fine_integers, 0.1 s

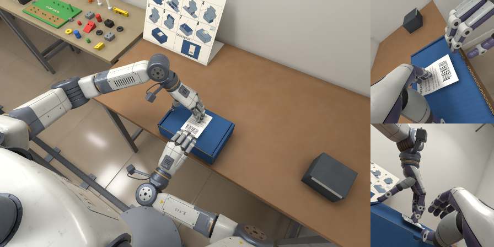R 439 -32 899, 89 3 -45, 45 -4 89, 35, tips 15 22 124, 21 72 125, 4 72 125, -12 72 121, -27 74 109. L 538 26 881, -3 6 -100, -17 98 6, 96, tips 15 12 123, 21 -106 124, 4 -110 125, -12 -107 122, -28 -103 103. Base. Camera 177 -250 1588, 40 31 -86, 55 -83 -5
43869,-3233,89913,15777,15383,9993,3491,1526,2187,12434,2095,7161,12488,439,7194,12502,-1248,7238,12138,-2726,7429,10919,53753,2565,88057,2707,-31048,-923,9600,1488,1191,12309,2132,-10567,12420,369,-11011,12474,-1249,-10693,12177,-2783,-10310,10294,0,0,0

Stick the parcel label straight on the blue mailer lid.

44092,-3331,89780,15804,15394,9983,3490,1512,2196,12436,2099,7167,12486,442,7201,12498,-1248,7186,12137,-2723,7433,10917,53728,2568,86965,2652,-30829,-1546,9600,1506,1181,12333,2167,-10559,12423,369,-11411,12474,-1279,-10627,12167,-2854,-10450,10210,-1,-1,4
